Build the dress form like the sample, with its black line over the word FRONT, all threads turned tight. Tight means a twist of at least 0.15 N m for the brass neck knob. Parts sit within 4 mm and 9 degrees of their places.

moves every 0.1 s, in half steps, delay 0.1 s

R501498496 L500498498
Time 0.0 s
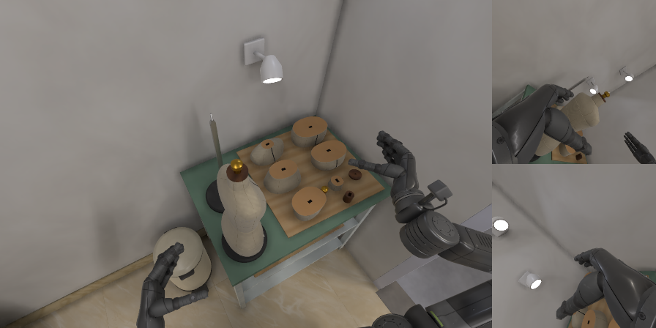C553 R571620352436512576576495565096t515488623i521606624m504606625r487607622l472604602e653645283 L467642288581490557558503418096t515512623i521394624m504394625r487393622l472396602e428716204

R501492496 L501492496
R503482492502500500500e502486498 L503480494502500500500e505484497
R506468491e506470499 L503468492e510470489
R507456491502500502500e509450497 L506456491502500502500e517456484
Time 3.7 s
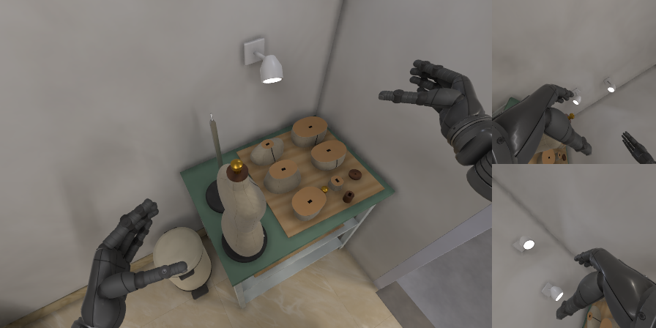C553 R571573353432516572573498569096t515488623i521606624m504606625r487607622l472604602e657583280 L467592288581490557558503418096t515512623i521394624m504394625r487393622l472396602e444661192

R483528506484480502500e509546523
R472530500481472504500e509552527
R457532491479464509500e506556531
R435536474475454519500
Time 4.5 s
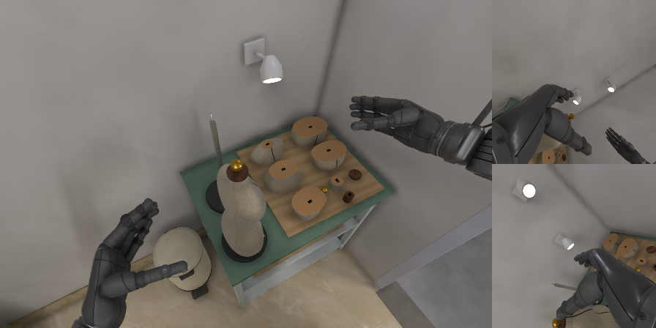C553 R550586344403512521524534591096t515488623i521606624m504606625r487607622l472604602e659604292 L467592288581490557558503418096t515512623i521394624m504394625r487393622l472396602e444661192

R443464394453440567500
R466446399449442572500
R493430410444446578500e490574517 Le500498500
R523418430439450581500e493576509
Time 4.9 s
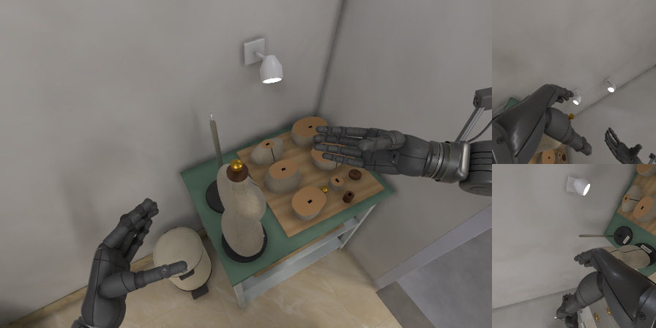C553 R538578322408465483464558573096t515488623i521606624m504606625r487607622l472604602e657617297 L467592288581490557558503418096t515512623i521394624m504394625r487393622l472396602e444661192

R552418458433454582500e494574501
R581418484429458588500e495580495
R603432515427464588500e498580488
R622452543422470589500e501582480
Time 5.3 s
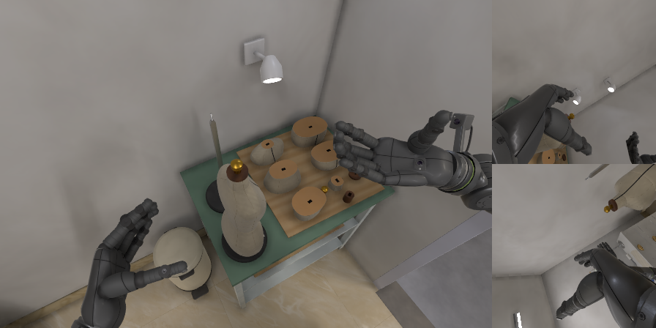C553 R549559313452413489414544527096t515488623i521606624m504606625r487607622l472604602e656633298 L467592288581490557558503418096t515512623i521394624m504394625r487393622l472396602e444661192

R634480569418476589500e499582474
R642516586417482584500e498580466
R645552597415486584500e501576458
R641588598413492582500e504570450
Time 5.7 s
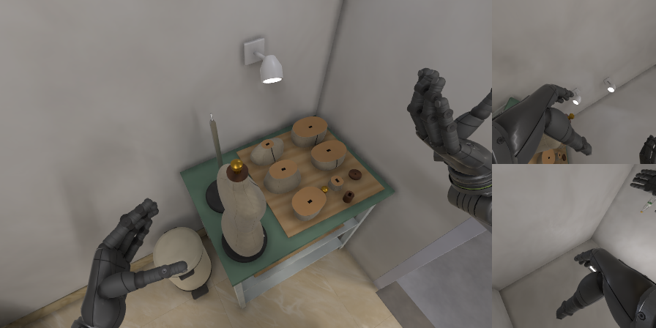C553 R579554329510409540401489499096t515488623i521606624m504606625r487607622l472604602e656649292 L467592288581490557558503418096t515512623i521394624m504394625r487393622l472396602e444661192

R634620589413498580500e505564444
R624652574412502576500e506558438
R606676556411504569500e508552436
R582686537409502565500e510540439
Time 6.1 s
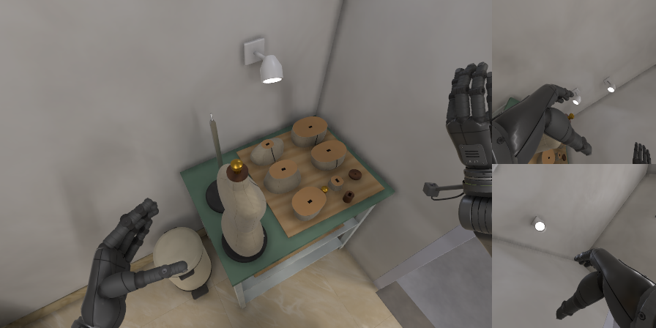C553 R609580350546466582421442520096t515488623i521606624m504606625r487607622l472604602e657663280 L467592288581490557558503418096t515512623i521394624m504394625r487393622l472396602e444661192

R550676520416498562500e512522449
R523660513424494561500e513508459
R499640510432490560500e516498472
R483618508440488559500e516488482
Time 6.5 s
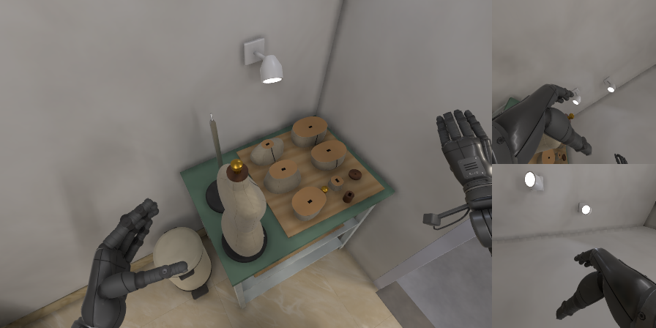C553 R621621356544539581449436558096t515488623i521606624m504606625r487607622l472604602e659669269 L467592288581490557558503418096t515512623i521394624m504394625r487393622l472396602e444661192

R473598505446488558500e515484490
R470582498448492558500e515482494
R471570492451496556500e513484496
R471560486453498553500e513484496
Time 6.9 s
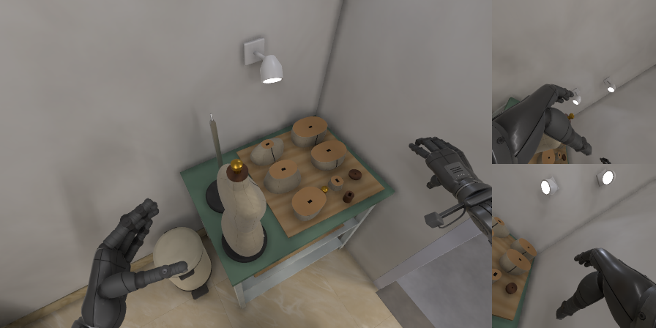C553 R616645356512580559469447579096t515488623i521606624m504606625r487607622l472604602e662666266 L467592288581490557558503418096t515512623i521394624m504394625r487393622l472396602e444661192

R474550483456502549500e511486495
R478540481458504543500e508486497
R480532479461504539500e508488497
R482526480463504536500e508488497
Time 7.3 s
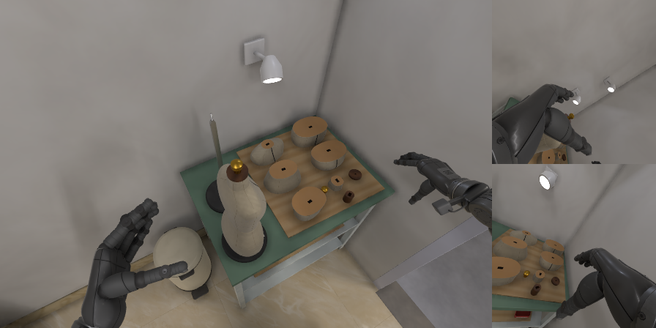C553 R609657352481593530486467593096t515488623i521606624m504606625r487607622l472604602e664663265 L467592288581490557558503418096t515512623i521394624m504394625r487393622l472396602e444661192

R484518482468506530500e506490499
R486512484473506525500e506490499
R490510487477506521500e504492499
R491506489482504518500e504494499
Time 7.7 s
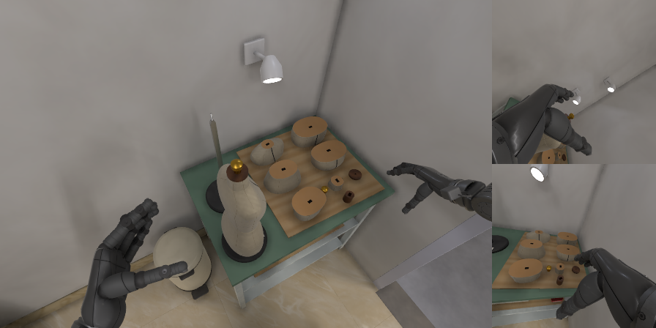C553 R606662348460591509495488599096t515488623i521606624m504606625r487607622l472604602e666661264 L467592288581490557558503418096t515512623i521394624m504394625r487393622l472396602e444661192

R493504491486504512500e502496498
R495502493489502509500e502498500
R497500496
R498498498498500502500
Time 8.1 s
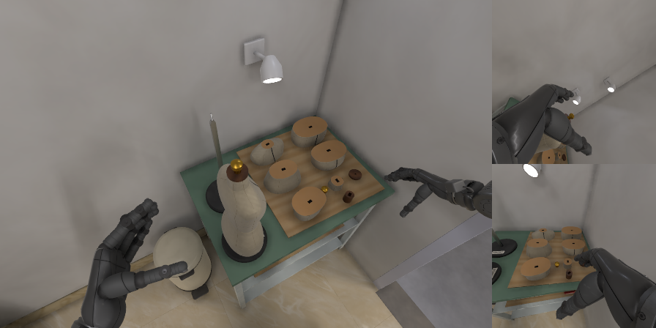C553 R604663346451587500498499600096t515488623i521606624m504606625r487607622l472604602e667660264 L467592288581490557558503418096t515512623i521394624m504394625r487393622l472396602e444661192

hold
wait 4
R496496498
hold
hold
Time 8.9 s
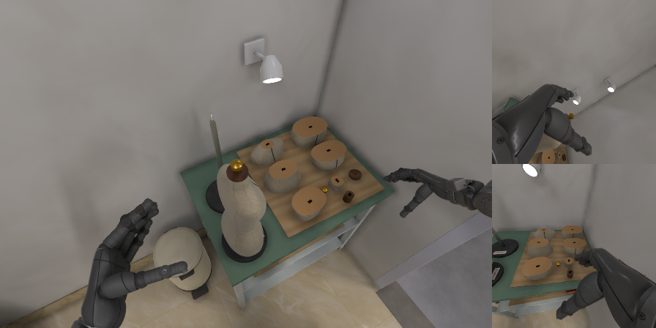C553 R604663345450587499498500600096t515488623i521606624m504606625r487607622l472604602e667660264 L467592288581490557558503418096t515512623i521394624m504394625r487393622l472396602e444661192

R501498494
R509498473
R519498446
R529498417
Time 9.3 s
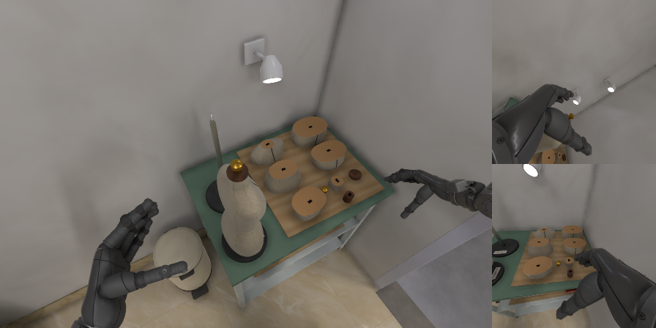C553 R604663343450587499499500600096t515488623i521606624m504606625r487607622l472604602e667661262 L467592288581490557558503418096t515512623i521394624m504394625r487393622l472396602e444661192

R534498406
R531498415e494524419
R522498438
R510500467
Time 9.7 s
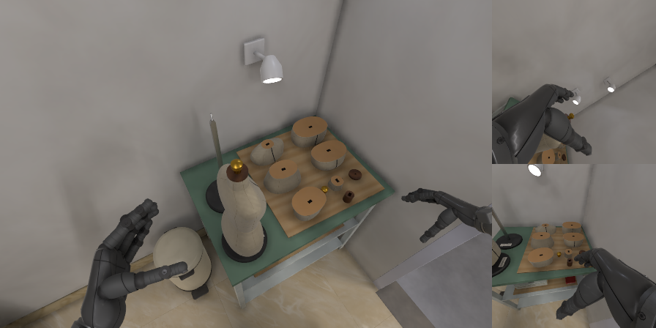C553 R611662326450587500499499600096t515488623i521606624m504606625r487607622l472604602e665668246 L467592288581490557558503418096t515512623i521394624m504394625r487393622l472396602e444661192

hold
hold
hold
hold
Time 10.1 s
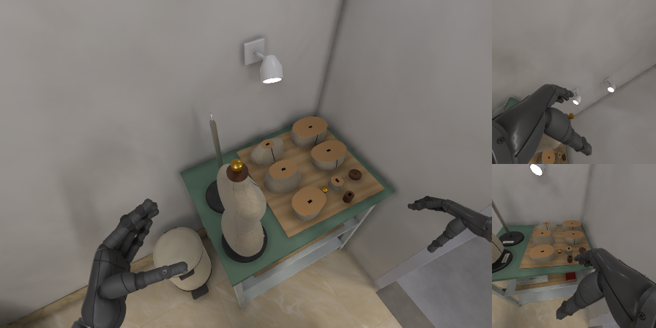C553 R613663322450587499499500600096t515488623i521606624m504606625r487607622l472604602e665669242 L467592288581490557558503418096t515512623i521394624m504394625r487393622l472396602e444661192

hold
B502498501
B509491503
B519481507
B529471510
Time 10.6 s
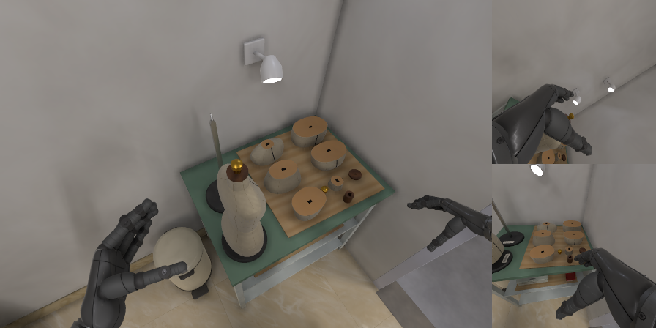C553 R612662323450587499498500600096t515488623i521606624m504606625r487607622l472604602e665669244 L467592288581490558558504419096t515512623i521394624m504394625r487393622l472396602e444661193

B536464512
B542459514
B545457516
B544457516
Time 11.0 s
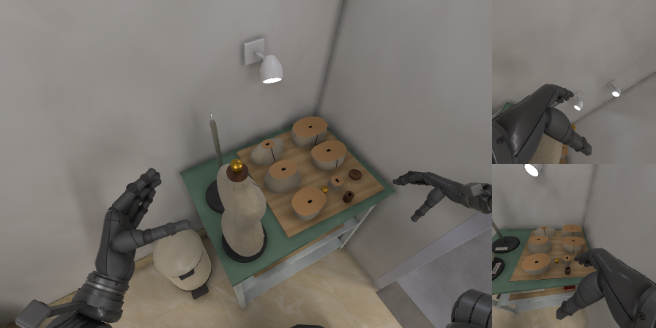C553 R609663346450587497495500600096t515488623i521606624m504606625r487607622l472604602e665669268 L465592307579490560561503421096t515512623i521394624m504394625r487393622l472396602e446661210

R499496496 B541459514
B536464512
B529471510
B520481507
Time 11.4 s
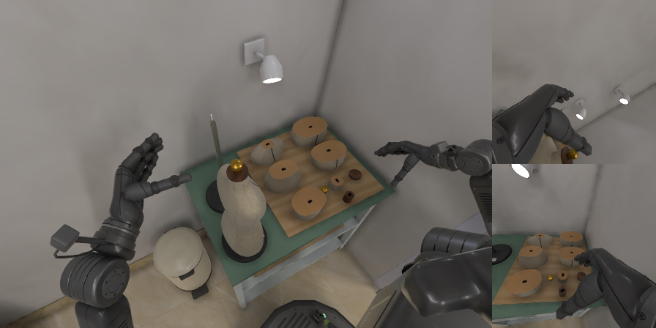C553 R605663373450587495490500600096t515488623i521606624m504606625r487607622l472604602e663669297 L462592328577491564564503423096t515512623i521394624m504394625r487393622l472396602e447661229

B510491504
hold
hold
hold
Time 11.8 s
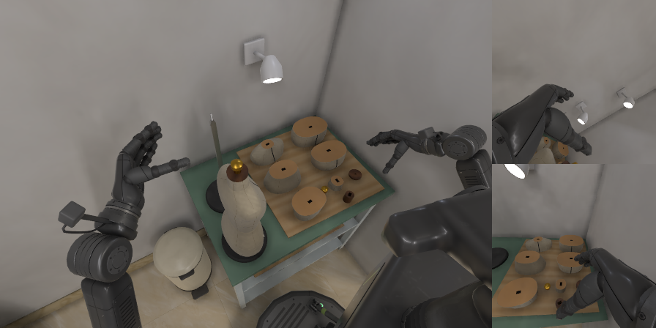C553 R602663381450587494489500599096t515488623i521606624m504606625r487607622l472604602e662669306 L460592334576490565565503424096t515512623i521394624m504394625r487393622l472396602e447661235

hold
hold
hold
hold
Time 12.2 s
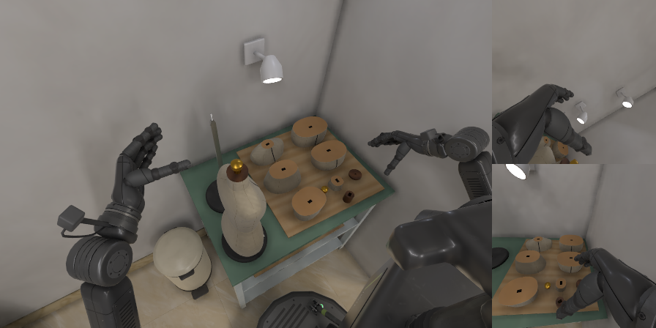C553 R603663380450587494489500599096t515488623i521606624m504606625r487607622l472604602e662669306 L461592333576490565565503424096t515512623i521394624m504394625r487393622l472396602e447661235

hold
hold
E496512
E488539
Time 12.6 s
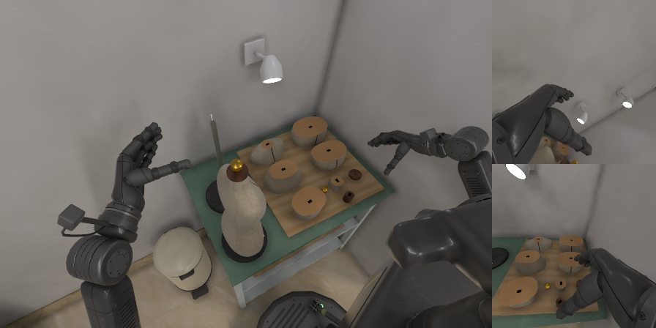C553 R602663380450587494489500599096t515488623i521606624m504606625r487607622l472604602e662669306 L461592333576490565565503424096t515512623i521394624m504394625r487393622l472396602e447661235

E479571
E472595
E470600
E475583
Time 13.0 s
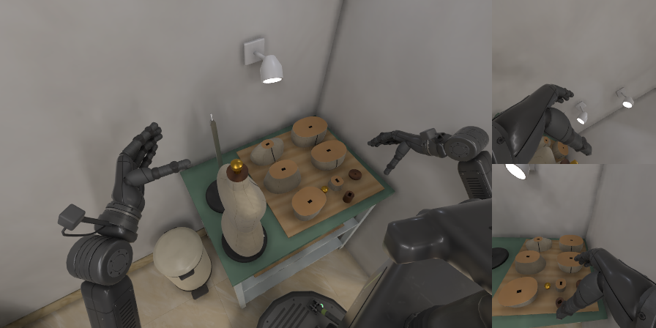C553 R602663381450587494489500599096t515488623i521606624m504606625r487607622l472604602e662669306 L461592333576490565565503424096t515512623i521394624m504394625r487393622l472396602e447661235

E485552
hold
hold
hold
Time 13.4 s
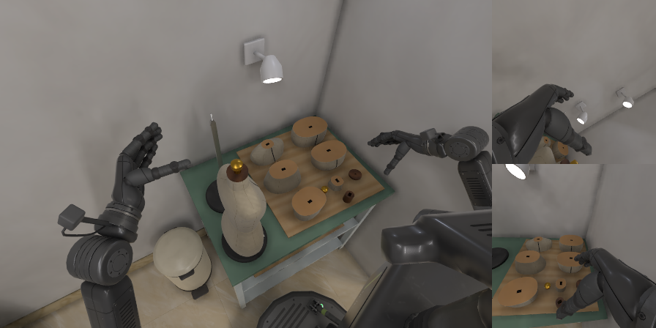C553 R602663381450587494489500599096t515488623i521606624m504606625r487607622l472604602e662669306 L461592333576490565565503424096t515512623i521394624m504394625r487393622l472396602e447661235

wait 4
Rr500497501
Ri501500500m501500500r500476499l501488505
Ri502500500m502500500r501442481l504457504
Rr502439455l507437481
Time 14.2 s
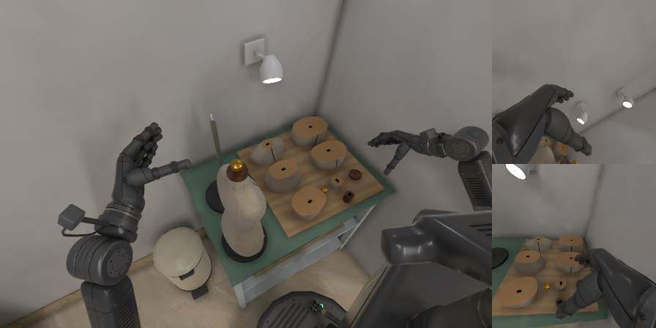C553 R602663381450587494489500599096t515488623i521606624m504606625r487600623l472602603e662669306 L461592333576490565565503424096t515512623i521394624m504394625r487393622l472396602e447661235

Ri502500500r503460449l506449456
Rl503476456
Rl501498474
Rl500500494
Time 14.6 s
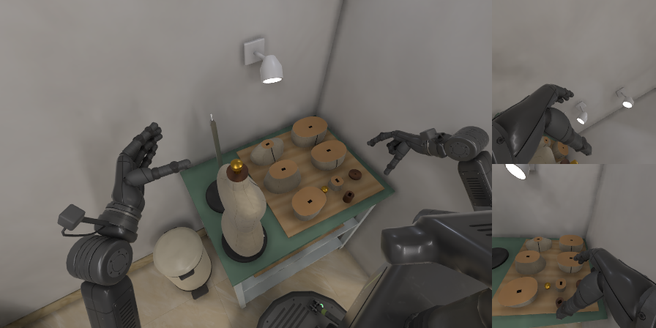C553 R602663381450587494489500599096t515488623i524605624m506606625r490539572l479538569e662669306 L461592333576490565565503424096t515512623i521394624m504394625r487393622l472396602e447661235

R494502506500502500500t500503501i500493501m500496500r500501496l500501497 L492498499500500506500
R483514521500508500500t500509501i500488501m500490500 L476490502501502522500
R469530542500518500500t500511501i500486501m500488500 L460484505499504540500
R456548561500530500500t500511500i500488500m500488500 L447480509499504552500
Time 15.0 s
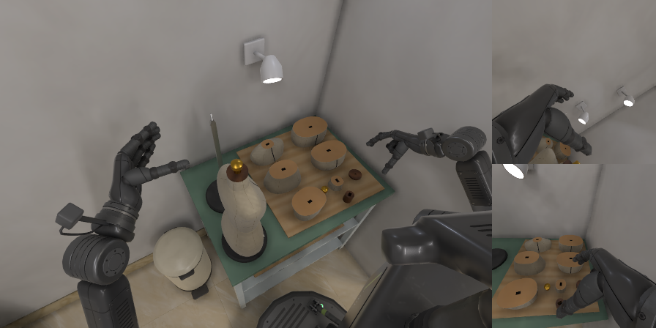C553 R601664382450586496491500600094t515491624i524598625m506602625r490540567l478539561e662669307 L459592333576495564564508424096t515512623i521394624m504394625r487393622l472396602e446659236

R449562569502540500500t500511500i500489500m500488500 L445480509498504558500
R452572561502550500500t500513500i500489500m500488500 L447478507500504560500
R459576543502558502500t500513500i500496500m500489500 L449478507500504562500
R469572518504564502500t500505500i500496500m501495500 L452478505500504562500
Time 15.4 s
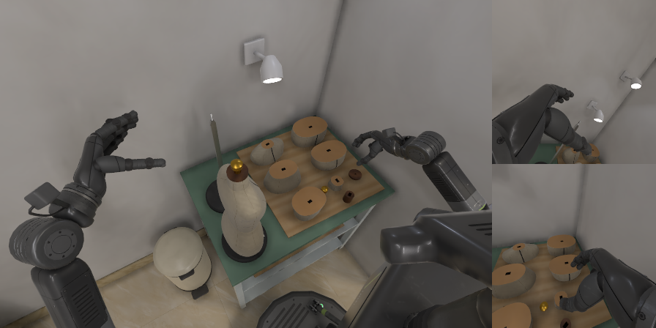C553 R592677396450586509518500598064t515506624i524583626m506587625r490540566l478539560e659672315 L448589335574527562554531422096t515512623i521394624m504394625r487393622l472396602e442646240

R480568497504566502500t500504500m501496500 L452478505500504562500
R491558477504564502500t500503500i500496500l501500499 L454480505498504560500
R500556464502564500500t500499500i500499500m500499500 L454478505500504562500
R507552452502564500500t500502500i500498500m500498500e440554468 L456480505500504562500
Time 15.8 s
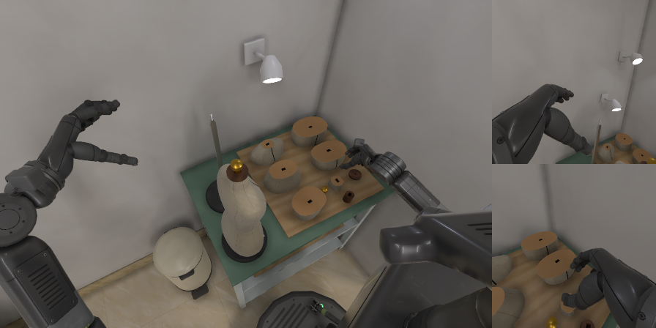C553 R588691398458585532560499580051t515513624i524580626m507580625r490540566l479539560e648683315 L438586337558556559533550420096t515512623i521394624m504394625r487393622l472396602e440631245

R512552445502564502500t500501500i500501500m499500500e440548460 L456480505500504562500
R516548435502564502500t500501500e441544450 L455480507500504562500
R518544433502560500500i500501500e428544435 L456482505500502558500
R518538441500550500500e428538433 L462486506499502550500
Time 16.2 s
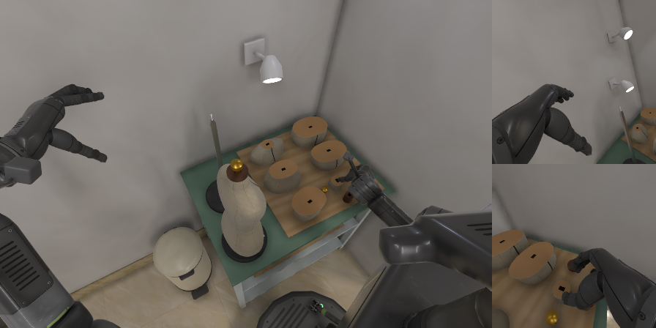C553 R591702387475584548589500545050t515514624i524579626m506579625r490540566l479539559e635694306 L427583338530576557505559419096t515512623i521394624m504394625r487393622l472396602e442617248

R513528457500536500500e447524449 L470488502500502538500
R508514476500518500500 L484492501501502522500
hold
hold
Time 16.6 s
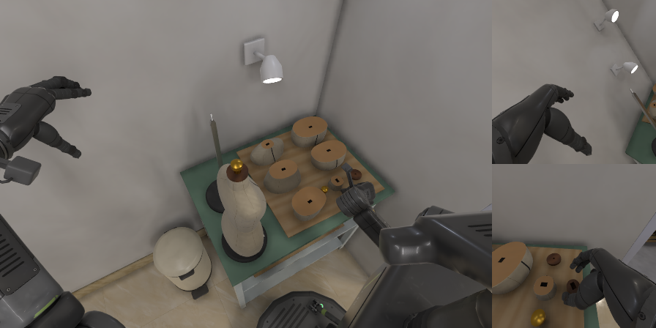C553 R594708378489583554598500520050t515514624i524579626m506580625r490540566l479539559e625699295 L420581339509582557488557419096t515512623i521394624m504394625r487393622l472396602e443610250

hold
hold
hold
R502500500
R504500502
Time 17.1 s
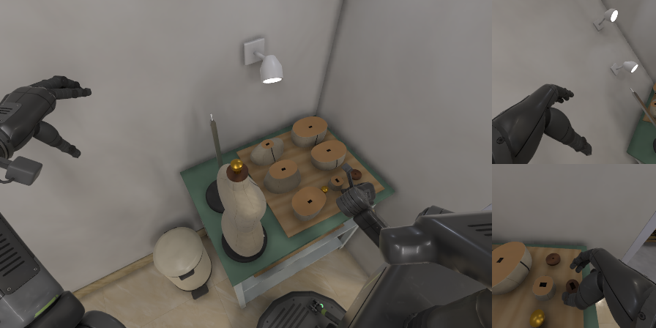C553 R594708378489584554598500520050t515514624i524579626m506580625r490540566l479539559e625699295 L420581339509582557487557419096t515512623i521394624m504394625r487393622l472396602e443610250

hold
hold
hold
R500516498500502500500
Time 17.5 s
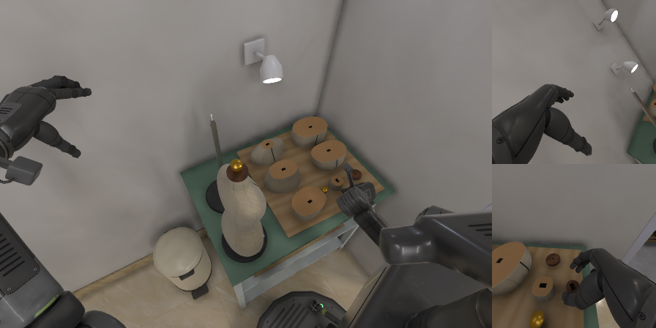C553 R594708378489584554598500520050t515514624i524579626m506580625r490540566l479539559e625699295 L420581339509582557488557419096t515512623i521394624m504394625r487393622l472396602e443610250

R500534498
R500544498
R502540500
R502532500e506498492
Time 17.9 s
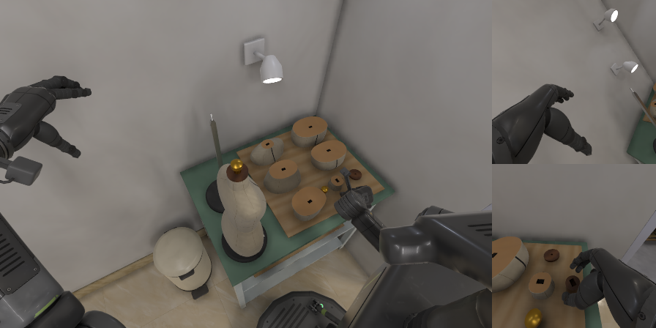C553 R594715378490584554598500519050t515514624i524579626m506580625r490540566l479539559e625699292 L420581339509582557488557419096t515512623i521394624m504394625r487393622l472396602e443610250

R500524498e506498496
R500512498
hold
hold
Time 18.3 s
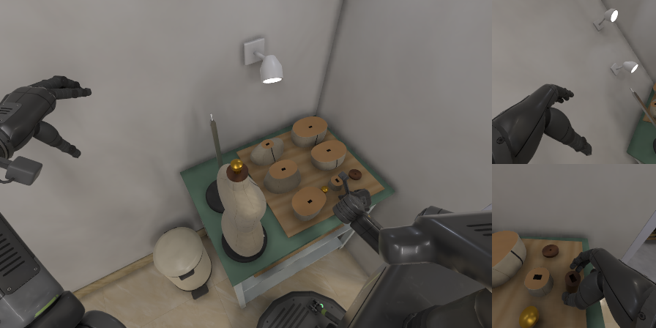C553 R594720378490584554598500519050t515514624i524579626m506580625r490540566l479539559e626698291 L420581339509582557488557419096t515512623i521394624m504394625r487393622l472396602e443610250

R500498500
Rt500503500i500497500m501497500 L500498500
Rt500508500i500491500m501492500
Rt500512500i500488500m500488500
Rt500508500i500492500m500492500
Rt500505499i500497499m500498499
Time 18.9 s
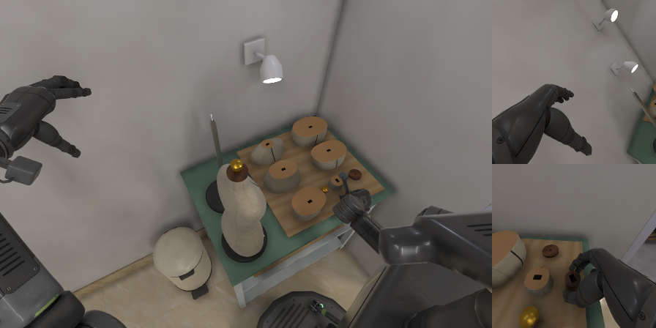C553 R594720378489584554598500519036t515521624i524572626m507573625r490540566l479539559e626698291 L420581339509582557488557419096t515512623i521394624m504394625r487393622l472396602e443610250

Rt500510497i499495498m500495498r500500497l500500498
Rt501517496i499492498m500492497
Rt501516496m499491497r500500497l500500497
Ri499492498m499490497r500500497
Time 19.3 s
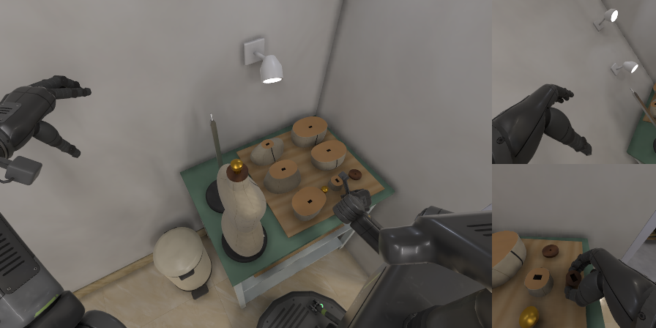C553 R594720378489584554598500519027t515526624i523567625m506570625r490540564l479539558e626698291 L420581339509582557488557419096t515512623i521394624m504394625r487393622l472396602e443610250

Rt501516496i499492498r500500497l501501498
Rm500490497r500500497l501501498
Rr500500497l500501498
hold
Rr500501497l500500498
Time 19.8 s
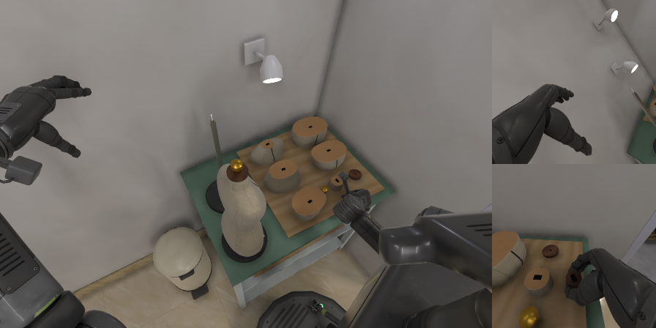C553 R594720378489584554598500519026t515526624i524566625m506569625r490540559l479540554e626698291 L420581339509582557488557419096t515512623i521394624m504394625r487393622l472396602e443610250

hold
R500496500l500501498
R500480500
R500462500r499501499
R500456500
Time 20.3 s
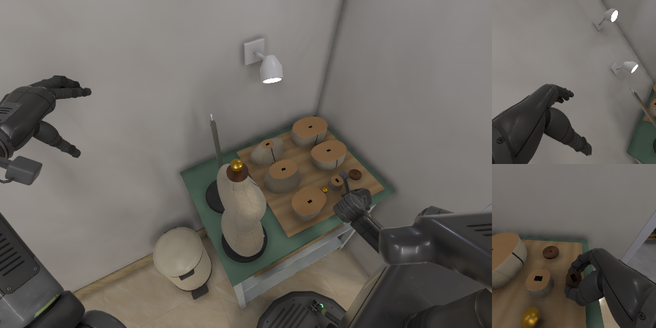C553 R594717378489584554598500519026t515526624i524566625m506569625r491541557l478541552e626698291 L420581339509582557488557419096t515512623i521394624m504394625r487393622l472396602e443610250

R500462500
R500478500r500502499l500500499
R500490500
hold
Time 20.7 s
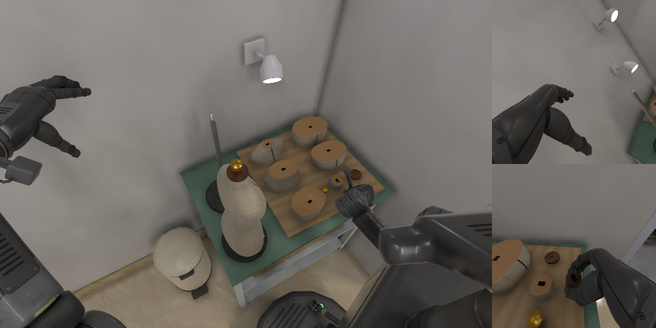C553 R594711378489584554598500519026t515526624i524566625m506569625r490543556l478542551e625699294 L420581339509582557488557419096t515512623i521394624m504394625r487393622l472396602e443610250

hold
R483482509500490500500e505498520
R463464518498476500500e488504529
R440446528498464498500e471510542
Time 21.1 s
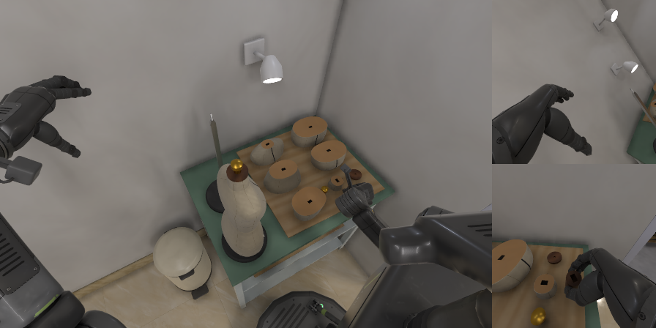C553 R592709379487584553597500524026t515526624i524566625m506569625r490543555l478542551e625699295 L420580339509582557488557419096t515512623i521394624m504394625r487393622l472396602e443610250

R428436533500456498500e455516547
R417426539500448500500e452512563
R417426541500446500500
R417422541500446500500
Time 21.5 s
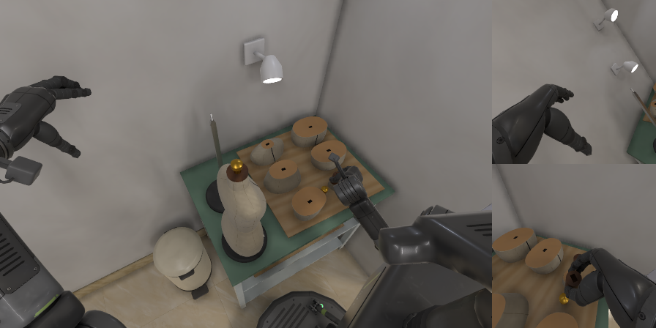C553 R576695386471584545584500555026t515526624i524566625m506569625r490543555l478542551e617702306 L420581339509582557488557419096t515512623i521394624m504394625r487393622l472396602e443610250

R419426539500446498500
R419424537500446500500e465476604
R420424535500446500500e463470602
R420422531500446500500e468458600
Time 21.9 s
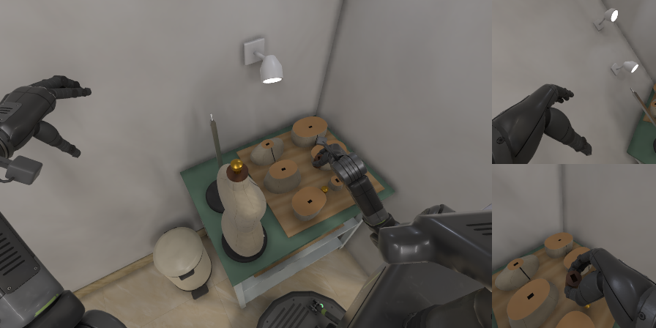C553 R558680394457585531557499582026t515526624i524566625m506569625r490543555l478542551e609699326 L420581339509582557488557419096t515512623i521394624m504394625r487393622l472396602e443610250

R420420529500446500500e466450598
R422422525500446500500e458448588
R422422521498446500500e451446579
R423420517500446500500
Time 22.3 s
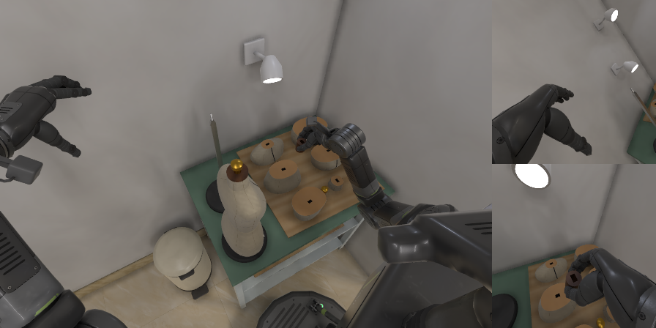C553 R541664399450586512521499598026t515526624i524566625m506569625r490543555l478542551e601689346 L420581339509582557488557419096t515512623i521394624m504394625r487393622l472396602e443610250

R425420513500446500500
R423420509500444500500e469426570
R428422505500446500500e497410572
R432422502500448500500e508404569
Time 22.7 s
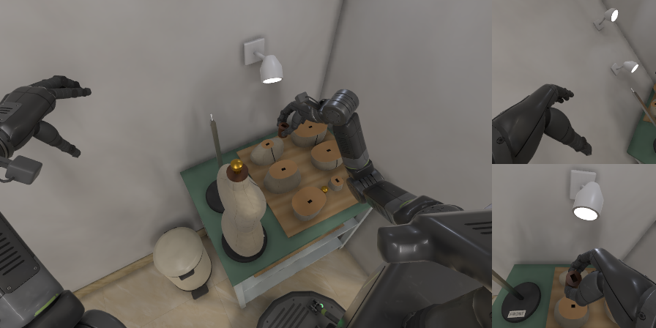C553 R525648402450586492482499598026t515526624i524566625m506569625r490543555l478542551e592675362 L420581339509582557488557419096t515512623i521394624m504394625r487393622l472396602e443610250

R434422496500448502500e487408553
R434424492500446502500e458422537
R435422488500446500500
R435426482500446500500
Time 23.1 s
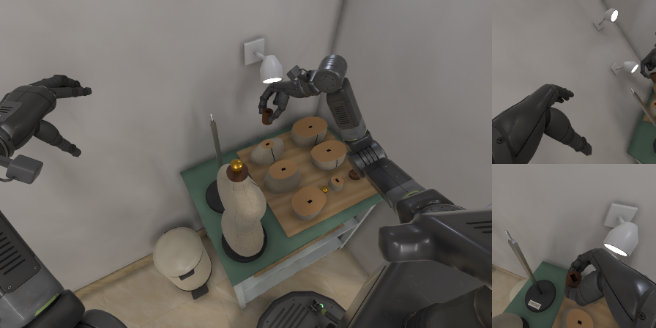C553 R511632400458587474446499584026t515526624i524566625m506569625r490543555l478542551e589656373 L420581339508582557488557419096t515512623i521394624m504394625r487393622l472396602e443610250

R437424480500446500500e435418514
R437424480500448500500t500516495e441408510
R437420480502448500500
R431426478502448500500
